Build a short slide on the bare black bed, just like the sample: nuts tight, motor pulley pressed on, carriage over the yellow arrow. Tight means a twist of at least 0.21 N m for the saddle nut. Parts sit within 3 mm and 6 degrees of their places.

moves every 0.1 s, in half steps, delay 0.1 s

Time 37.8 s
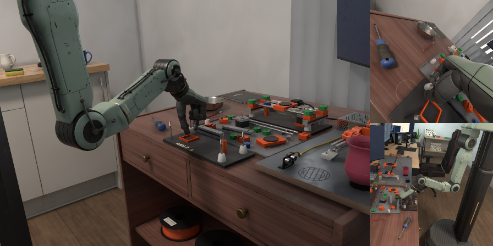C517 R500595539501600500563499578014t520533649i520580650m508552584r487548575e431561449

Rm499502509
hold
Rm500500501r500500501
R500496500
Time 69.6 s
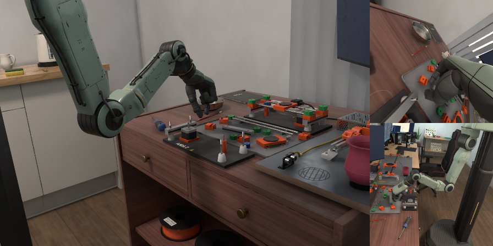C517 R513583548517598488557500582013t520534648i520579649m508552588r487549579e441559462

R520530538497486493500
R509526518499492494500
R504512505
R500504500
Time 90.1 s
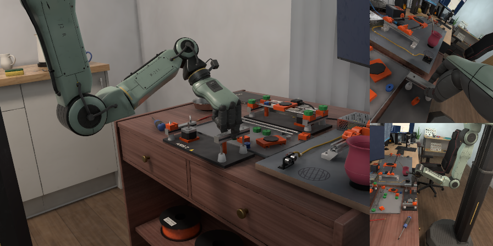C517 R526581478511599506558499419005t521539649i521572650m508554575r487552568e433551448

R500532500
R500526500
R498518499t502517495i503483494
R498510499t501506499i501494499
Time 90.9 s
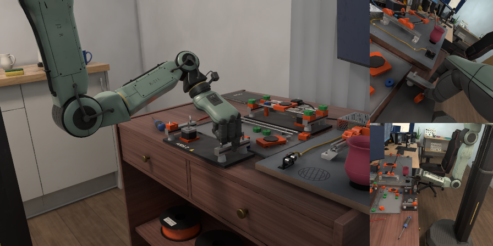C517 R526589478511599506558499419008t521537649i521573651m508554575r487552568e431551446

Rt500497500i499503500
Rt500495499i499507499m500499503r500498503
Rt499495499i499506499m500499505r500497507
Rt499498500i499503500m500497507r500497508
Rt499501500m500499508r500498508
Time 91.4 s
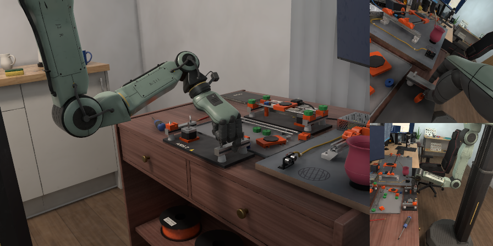C517 R526590478511599506558499419014t520532648i521579650m508553578r487550570e431551446

Ri500499500m500501506r500499505
Rm500500504r500500503
Rm500500503r500500502
Rm499500503
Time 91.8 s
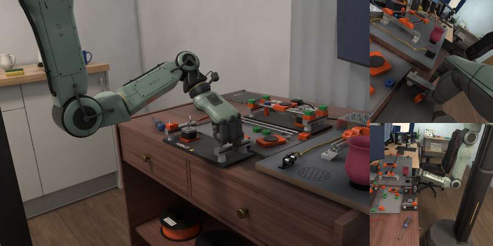C517 R526590478511599506558499419013t519533648i520579650m508552586r487548579e431551446

R500496500
R500478500m500501502
R502458501t500497500i500502500
R511446505t500495500i499505500
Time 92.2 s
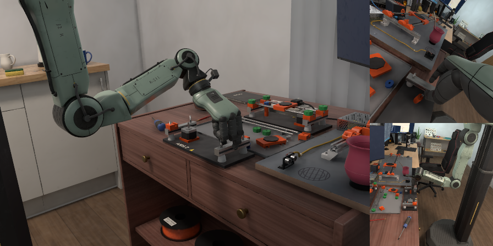C517 R526586478511599506558499419013t519533648i520579650m508552589r487548580e431551447

R525446512500498500500
R554464524503494499500
R576488534504492498500
R586498541503492495500
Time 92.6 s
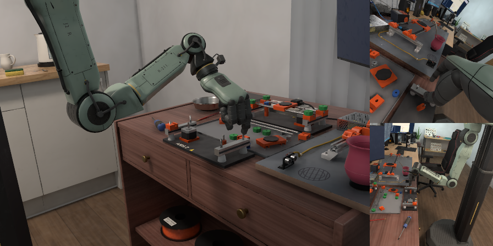C517 R534577482511599508561500421021t519529648i520584650m508553589r487548580e438550451

R587500542503492495500
R588500541503492495500
R587500542505492496500
R587500542506492494500
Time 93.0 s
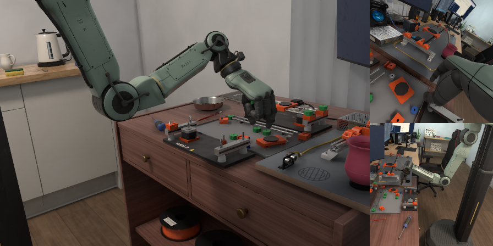C517 R554577491513599511565500424021t519528648i520584650m508553589r487548580e452547460

R587500539504492493500
R586502541504492493500
R586502541506492494500
R586500541506492494500
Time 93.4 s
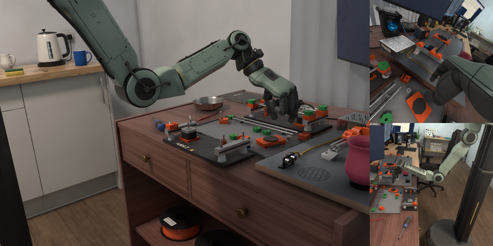C517 R573577500515598515570500428021t519528648i520584650m508553589r487548580e466540467

R582502539504492493500
R564508531503494495500
R541514521502496497500
R521510512
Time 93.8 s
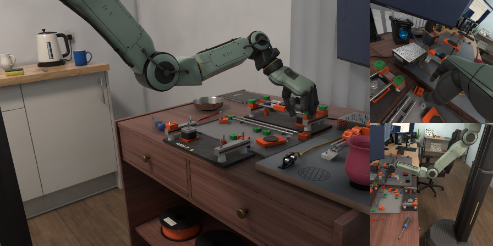C517 R589578508516597518573500432021t519528648i520584650m508553589r487548580e478532473

hold
hold
R498502499
hold
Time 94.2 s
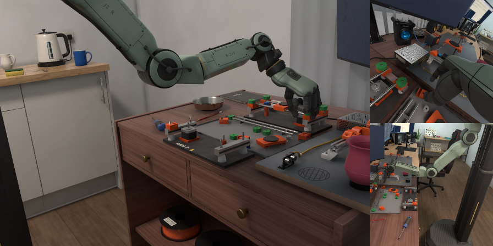C517 R590579509517597519574500432021t519528648i520584650m508553589r487548580e480530473

hold
R500504500
R500518500e498518499
R500534500e498536499
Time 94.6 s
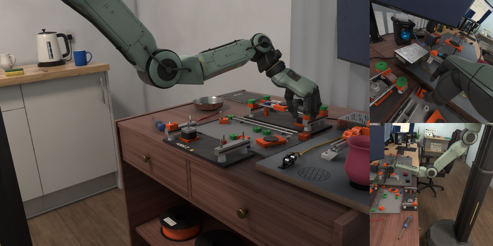C517 R590580509517597519574500432021t519528648i520584650m508553589r487548580e480530473

R500542500e498544499
R502538501e500542500
R500526500e500530500
hold
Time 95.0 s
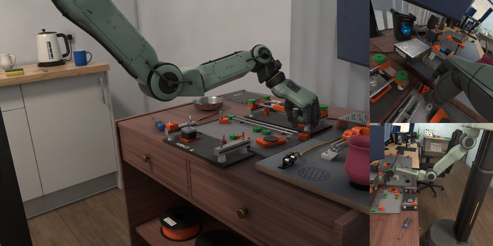C517 R590589509517597519574500432021t519528648i520584650m508553589r487548580e480539473

hold
hold
hold
R500518500
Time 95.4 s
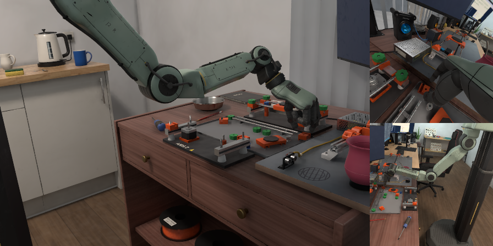C517 R590589509517597519574500432021t519528648i520584650m508553589r487548580e480540473

R500534500t500502500i500498500
R500536500501500498500t500503500i500496500
R500528500t500501500i500498500
R500516500t500503500i500497500
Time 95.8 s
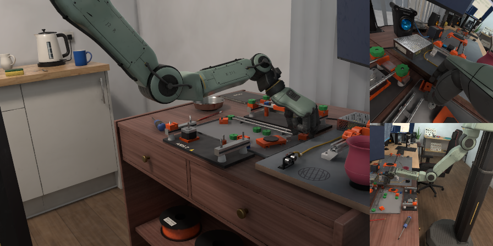C517 R590596509517597519574500432018t519530648i520582650m508552589r487548580e480540473

R500506500t500499500i500501500
hold
Rt500500501i500498500
Rt500504500i501495500
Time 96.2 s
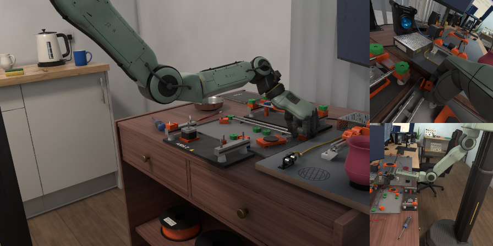C517 R590597509518597519574500432018t519530648i520582650m508553589r487548580e480541473

hold
Rt500506500i501494500
Rt500501500i500498500
Rt500506498i500493498m500500499r500500499
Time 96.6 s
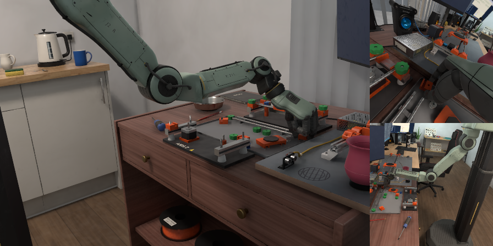C517 R590597509518597519574500432013t520533649i521578651m508553589r487548580e480541473

Rt501507498i501492498m500500496r500500497
Rt500510498i501489497r500500496
Rt501511498i502489497m500500496
Rt501512498i502488497m500500496r500500497
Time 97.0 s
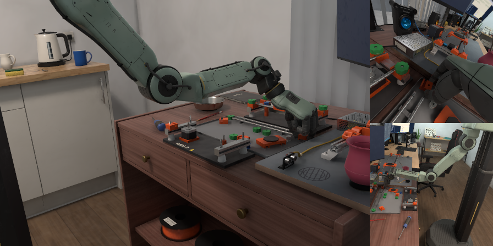C517 R590597509518597519574500432011t520534649i521577650m508553586r487548576e480541473

Rt501513497i502487497m500500496r500500497
R498496499i502486496m500500496r500500497
R489480495t501514496i502485496m500500496r500501497
R475462488500502500500t501515496r500501497
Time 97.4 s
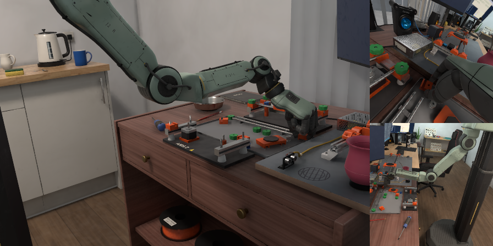C517 R590596508518597519574500432011t519535649i521576650m508553581r487548573e480541473

R449460475500504500500t501516495i502484495m500501497r500501497
R428468463500506500500t502517495i503483494m500501497
R415472457499508502500r500501498
R411470457499508502500
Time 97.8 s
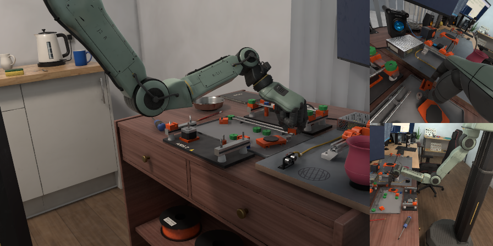C517 R578588502519596519571500430011t519535649i521576650m509554577r487550570e471548468

R411470457501508503500
R409470456501508503500i502483495m500500499r500502499
R410470454499508502500
R409472453499508502500
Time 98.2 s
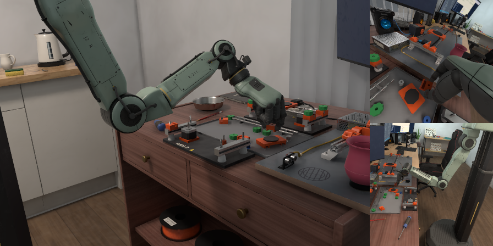C517 R558581492520596518567500425011t519535649i521576650m509554576r487551568e456555461

R409472456499508502500
R409470456499508502500
R410470454499508502500
R410472454501508503500
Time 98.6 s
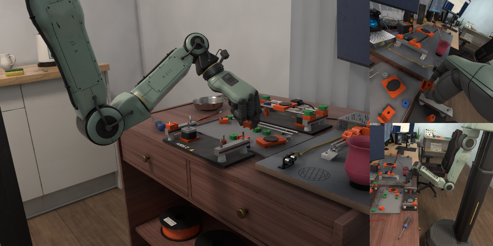C517 R538574482521596517562500422011t519535648i521576650m509554576r487552568e442560453

R414480456499506504500
R420492461498506503500
R446514473
R476536489499502502500
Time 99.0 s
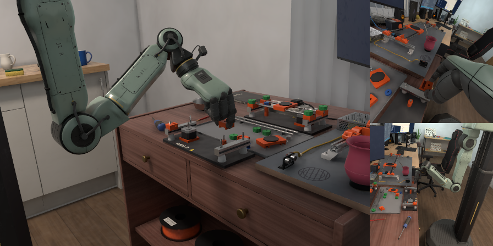C517 R520571473521596516558500419011t519535648i521576650m509554576r487552568e429561445

R495534497
R500514500
hold
hold
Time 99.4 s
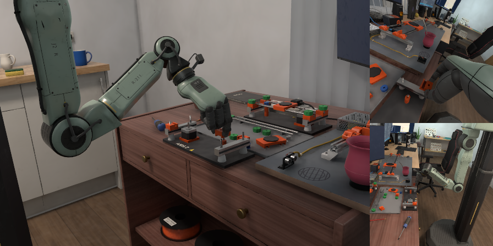C517 R519576473521597515558500419011t519535648i521576650m509554576r487552568e424561441

hold
R499502502498502499500
R499506502
R499510502497500501500
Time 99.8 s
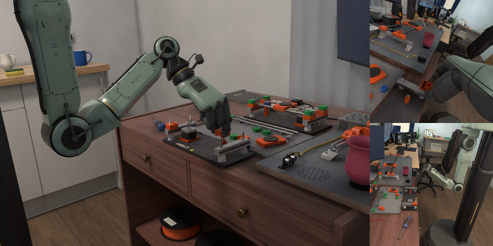C517 R518576473521597514557500418011t519535648i521576650m509554576r487552568e424561441

R499510502
R499510502
R500510500
R500510500
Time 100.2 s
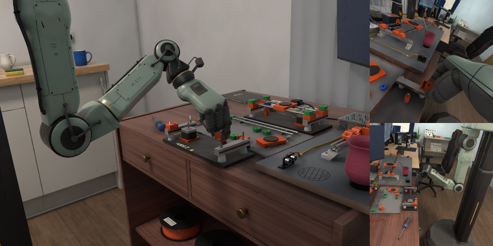C517 R518578473521597513557499418011t519535648i521576650m509554576r487552568e423561441

R500510500
R500510500
R500510500
R499510502
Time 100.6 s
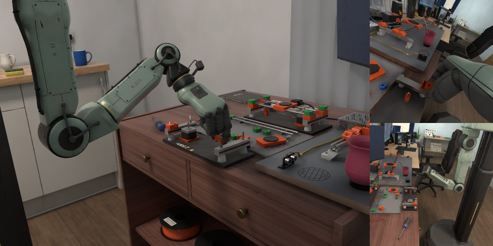C517 R518581473521597514557499418011t519535648i521576650m509554576r487552568e423561440

R499510502
R500510500
R500510500
R499510502501502498500
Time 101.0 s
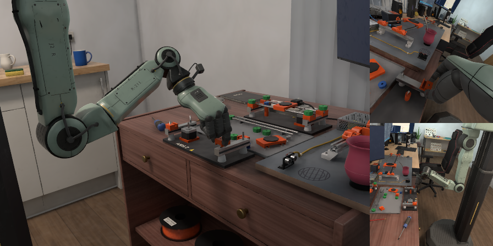C517 R518583473521597514557499418011t519535648i521577650m509554576r487552568e422561440

R499510502
R500510500500500500500
R500510500
R500508500
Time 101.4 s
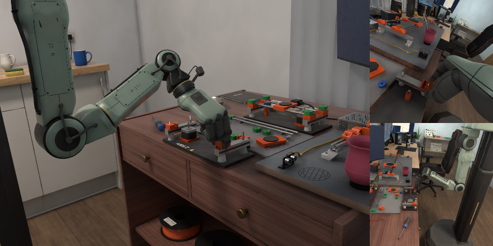C517 R518585473522597514557499418011t519535648i521577650m509554576r487552568e421561439

R500500500
hold
hold
hold
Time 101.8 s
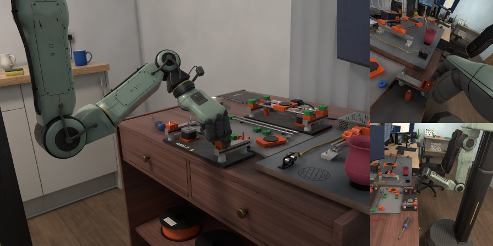C517 R518585473522597514557499418011t519535648i521576650m509554576r487552568e421561439

hold
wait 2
R499502502500496500500
R500502500500494500500
hold
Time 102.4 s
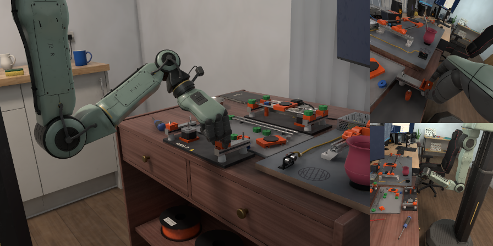C517 R518585473522597514558499418011t519535648i521577650m509554576r487552568e421561439

hold
R502504501500504500500
R502504501500510500500
R499502502499510502500
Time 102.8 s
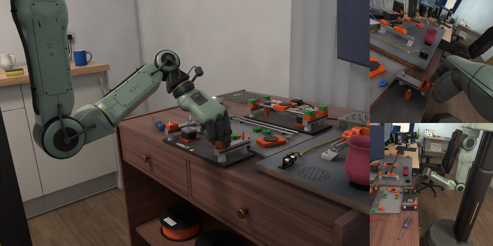C517 R518585473522597514558499419011t519535648i521577650m509554576r487552568e421561439

hold
R499504502502498501500
R500504500502494501500
hold
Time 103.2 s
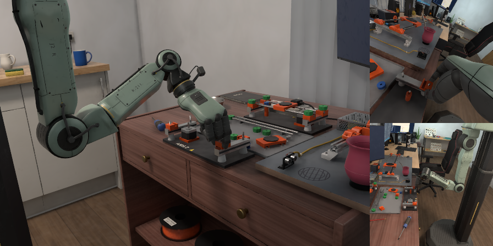C517 R518585473522597513555499417011t519536648i521577650m509554576r487552568e422561440

R500504500500498500500
hold
hold
R500504500500498500500
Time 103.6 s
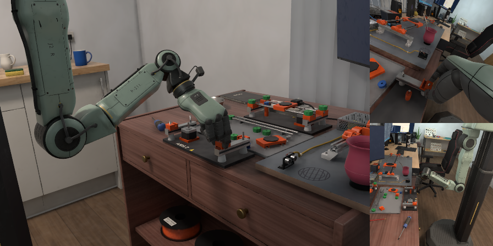C517 R518585473522597514557499418011t520535648i521577650m509554576r487552568e421561439

R500502500499492502500
R500502500499490502500
R501504498
R501504498500504500500
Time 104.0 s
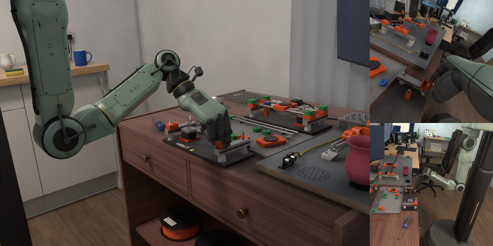C517 R518585473521597514560499420011t520535648i521577650m509554576r487552568e420561439

R500504500500514500500
R499502504500518500500
hold
R499504502502500501500
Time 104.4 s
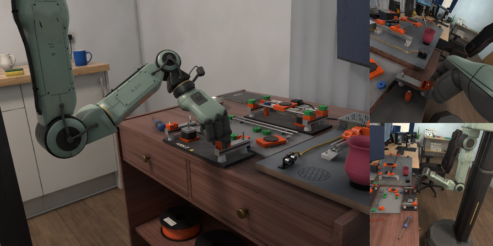C517 R518585473522597513554498416011t519535648i521577650m509554576r487552568e422561440

R500504500502492501500
R500504500499492502500
hold
R500504500500498500500
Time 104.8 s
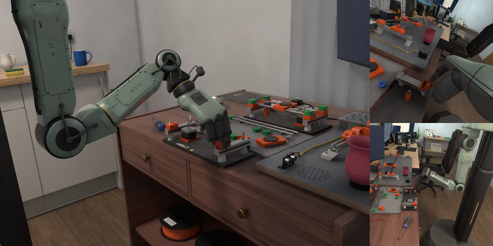C517 R518585473522597513556499417011t520535648i521577650m509554576r487552568e421561439

hold
hold
R500504500500496500500
R500504500500490500500
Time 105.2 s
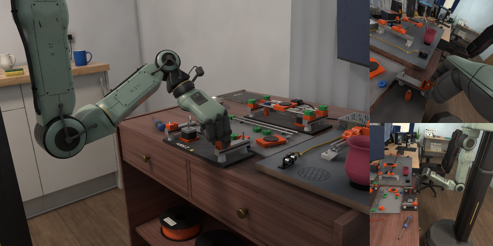C517 R518585473522597514557499418011t520535648i521577650m509554576r487552568e421561439

R500502500502488501500
R501502498
R503504499500504500500
R502504501499520502500
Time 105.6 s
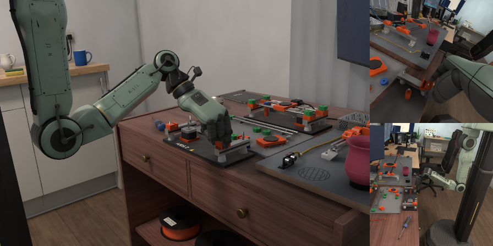C517 R518585473521597515562499422011t520535648i521577650m509554576r487552568e419561438

R498504503499524502500
R497504505500514500500
R498504503500502500500
R500504500499490502500
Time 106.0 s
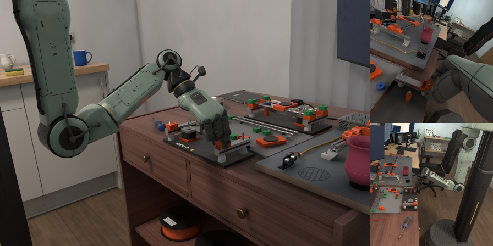C517 R518585473523597512552499414010t519536648i521577650m509554576r487552568e423561440

R501504498499488502500
hold
R500504500502498501500
hold
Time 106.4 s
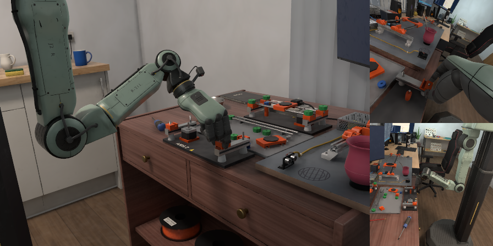C517 R518585473522597513557498418011t520535648i521577650m509554576r487552568e421561439

hold
R500498500
R502498501
hold
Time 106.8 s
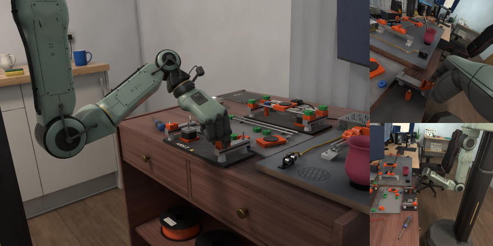C517 R518585473521597514557499418011t520535648i521577650m509554576r487552568e421561439

hold
hold
hold
R500502500500498500500
hold
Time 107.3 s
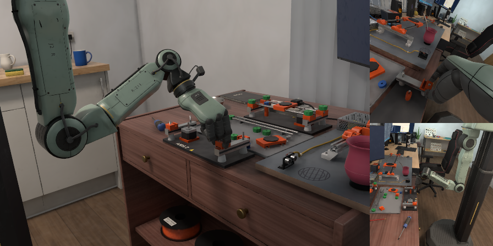C517 R519585473521597514557499418011t519535648i521577650m509554576r487552568e421561439

R500502500500496500500
R500502500500498500500
R499502502500502500500
R499500502500506500500
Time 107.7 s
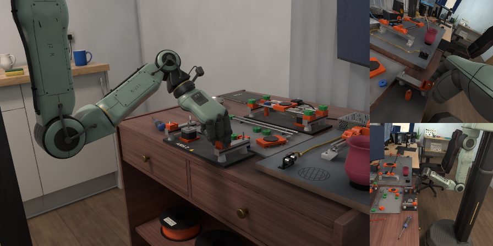C517 R519585473521597514558499419011t519535648i521577650m509554576r487552568e421561439

R500500500500506500500
R500500500500502500500
R500500500500498500500
R501500498500494500500
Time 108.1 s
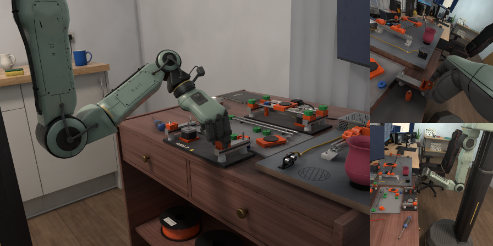C517 R519585473522597513556499417011t519536648i521577650m509554576r487552568e422561440

R501500498500494500500
R500500500500498500500
R499502502500502500500
hold
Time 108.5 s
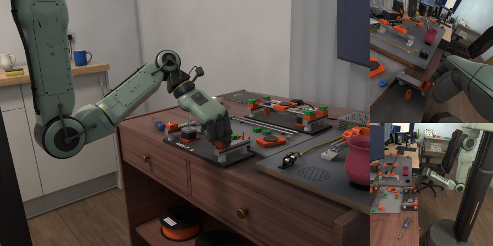C517 R519585473521597514558499419011t519535648i521577650m509554576r487552568e421561439

R500502500
R500504500
R500504500
hold
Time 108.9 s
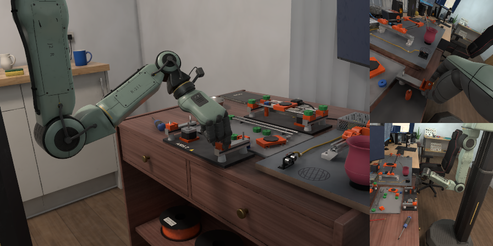C517 R519586473521597514558499418011t519535648i521577650m509554576r487552568e421561439

R500502500
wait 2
Rt502513497i502487497
Rt501504499i501496499
Rt500499500i500501500
hold
Rt500499500
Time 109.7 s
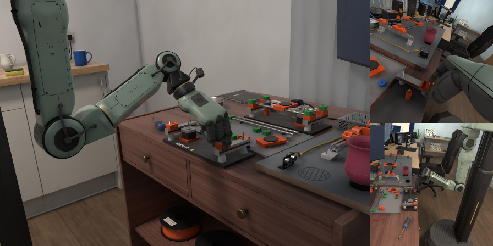C517 R519586473521597514558499418013t519534649i521578650m509554576r487552568e421561439

Ri500501500
Rt500497500i499503500
Rt500495500i499505500
Rt500496500i499503500
Rt500498500m500499506r500498505
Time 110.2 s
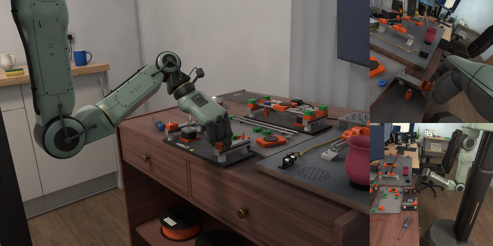C517 R519586473521597514558499418017t519531649i520581650m509554576r487552568e421561439

Rm500499507r500499506
Rm499500507r500499506
Rm499500503r500499506
Rm500500503r500498505
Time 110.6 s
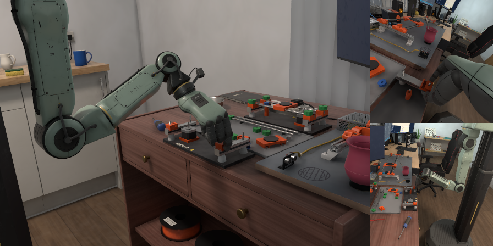C517 R519586473521597514558499418020t519529649i520583650m508553582r487551573e421561439

Rr500498505
R500496500m500500503
R502478501m500500503
R506458506499500502500t500502500i500498500m499500505
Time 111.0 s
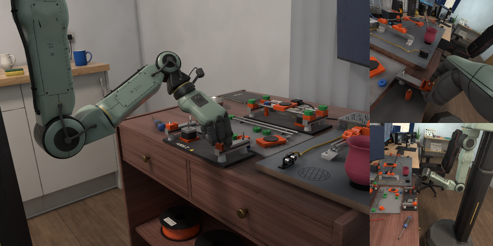C517 R519586473521597514558499418020t519529649i520583650m508553585r487548579e421561439

R525454527496496507500t501503500i501496499m500500503
R546462550493492510500t501506499i501492498m500500499r500500497
R560478565489490512500t500501500i500499500m500500501r499500500
R566488571487490515500r500500501
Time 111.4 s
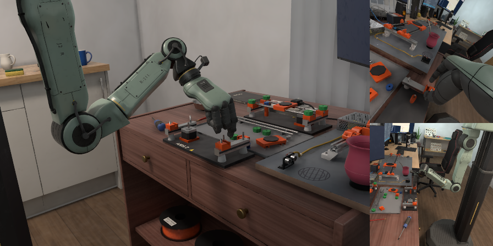C517 R523577478517598512560499420015t520532648i521579650m508552588r487548579e431561447

R568490575489490517500r500500502
R566494574490490515500i500502500
R557510563492490512500i500501500
R545528547494492508500
